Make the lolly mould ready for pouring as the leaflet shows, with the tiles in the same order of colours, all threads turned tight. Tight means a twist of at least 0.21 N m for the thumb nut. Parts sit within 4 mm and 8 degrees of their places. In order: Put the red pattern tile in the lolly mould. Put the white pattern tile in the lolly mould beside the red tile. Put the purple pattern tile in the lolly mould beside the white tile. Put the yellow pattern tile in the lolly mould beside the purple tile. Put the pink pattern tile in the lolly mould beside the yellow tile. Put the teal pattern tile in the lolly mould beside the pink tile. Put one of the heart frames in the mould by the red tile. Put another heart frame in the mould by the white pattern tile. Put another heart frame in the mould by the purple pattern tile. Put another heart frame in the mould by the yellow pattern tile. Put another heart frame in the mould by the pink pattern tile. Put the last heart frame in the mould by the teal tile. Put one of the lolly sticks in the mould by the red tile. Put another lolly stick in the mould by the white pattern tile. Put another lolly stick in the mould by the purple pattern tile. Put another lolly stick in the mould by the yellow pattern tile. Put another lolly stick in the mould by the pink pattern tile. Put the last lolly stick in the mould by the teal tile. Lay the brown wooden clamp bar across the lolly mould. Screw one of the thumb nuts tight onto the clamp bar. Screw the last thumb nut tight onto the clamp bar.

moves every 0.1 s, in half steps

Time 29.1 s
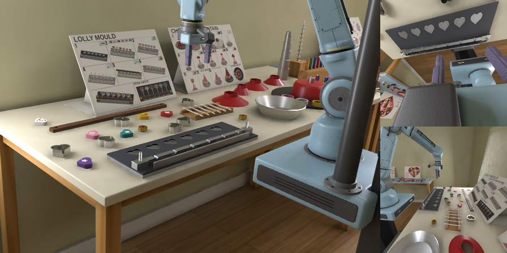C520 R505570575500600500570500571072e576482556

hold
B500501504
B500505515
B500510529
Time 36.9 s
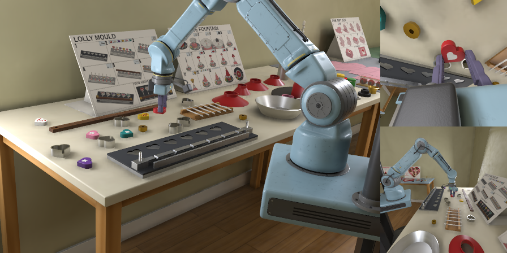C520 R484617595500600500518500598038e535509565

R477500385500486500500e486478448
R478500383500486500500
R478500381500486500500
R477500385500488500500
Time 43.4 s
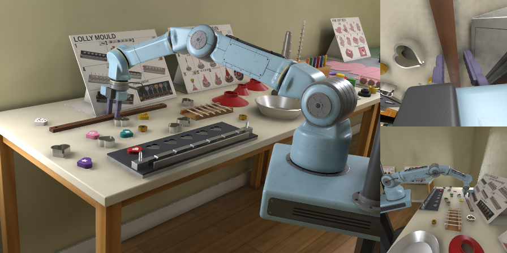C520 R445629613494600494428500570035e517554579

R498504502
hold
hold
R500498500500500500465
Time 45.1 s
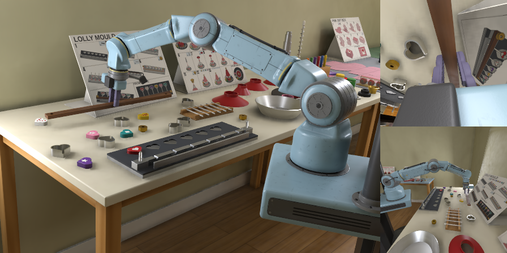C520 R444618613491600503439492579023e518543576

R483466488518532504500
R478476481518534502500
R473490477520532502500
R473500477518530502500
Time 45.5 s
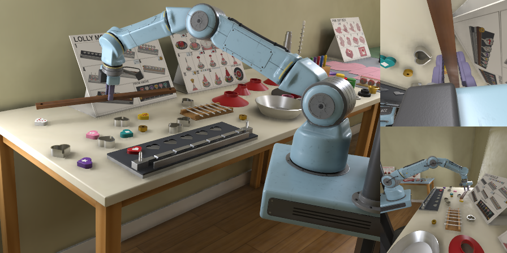C520 R440612609490598519461479590023e515537567

R476512479516528500500
R482520484514522500500
R489522489510514499500
R496518498504508498500
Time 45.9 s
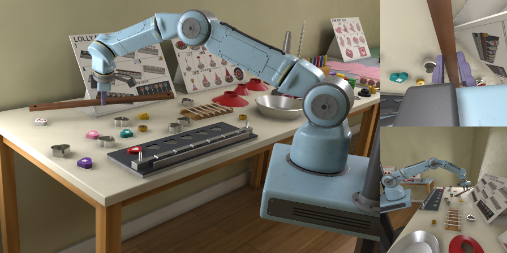C520 R436616606494595530477470592023e509541559

R498510500
hold
hold
hold
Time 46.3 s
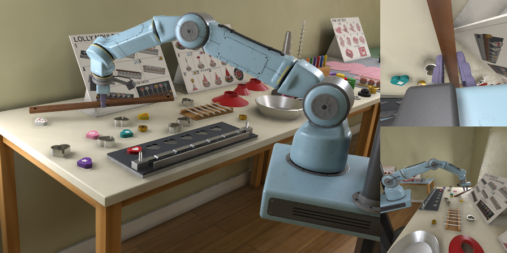C520 R435617605495595530478469593023e509542559

R500510498
R500520498
R498524498
R500520500
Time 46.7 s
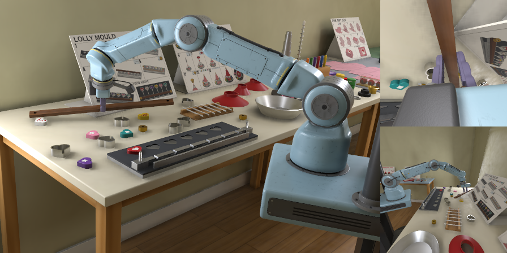C520 R435621605495595530478470593023e508544559

R500514500502500500500
R500508498
R501504490500496500500
R504500482500490500500
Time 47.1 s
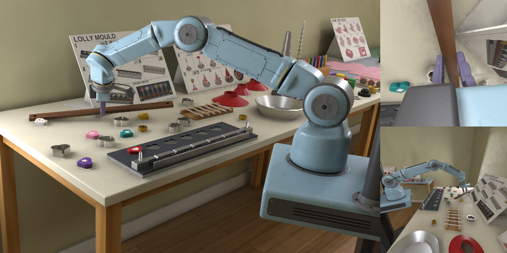C520 R435623604495595531477469592023e508544558

R505498478500484500500
R504498480500482500500
R504500486500482500500
R503498490500480500500
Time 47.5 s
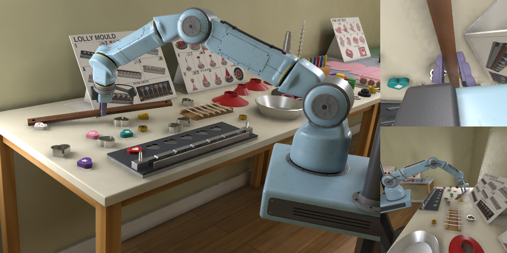C520 R436623600491595530466469589023e509539558

R503500490500478500500
R503500490500480500500
R503498490500480500500
R503500492500480500500
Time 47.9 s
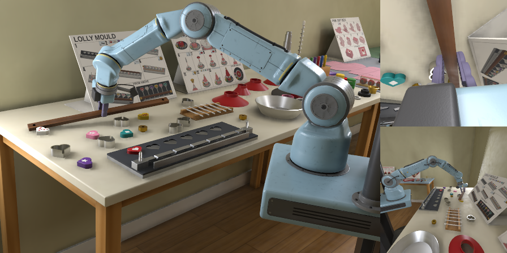C520 R437623598486595528451469582023e511536559

R505500493500480500500
R505500491500480500500
R505498493500480500500
R505500493500480500500e514492518
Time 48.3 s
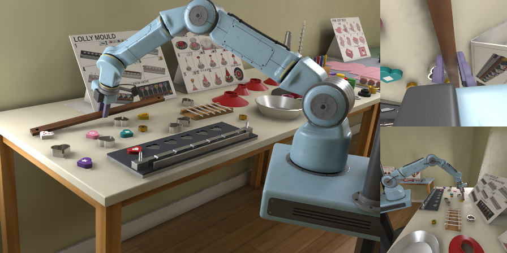C520 R438623596482595526440469573023e514533561

R507500493500480500500e516490518
R507500493500480500500
R505498493500480500500
R505498493500480500500
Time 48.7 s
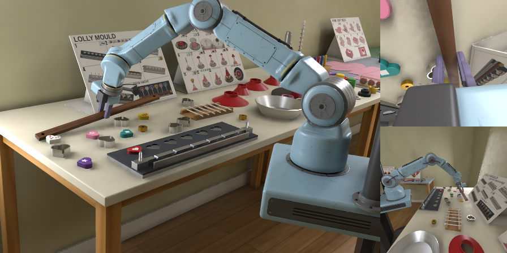C520 R439623595478595522428469561023e517531564

R507500493500482500500
R507500495500482500500
R504500496500484500500
R504500496498488500500
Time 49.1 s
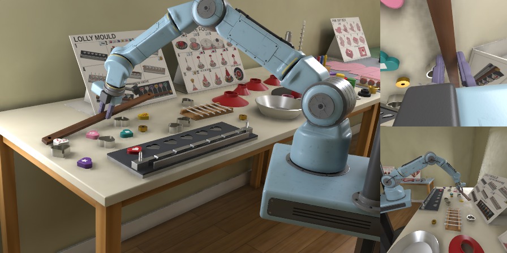C520 R441623593475595519420469552023e519529566

R500496502
R493492505500498500500
R489484505
R489478505
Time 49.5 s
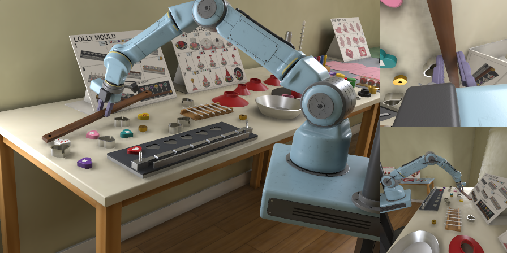C520 R439621594475595518419469550023e519530567

R493480505
hold
hold
hold
R503502506498500500500
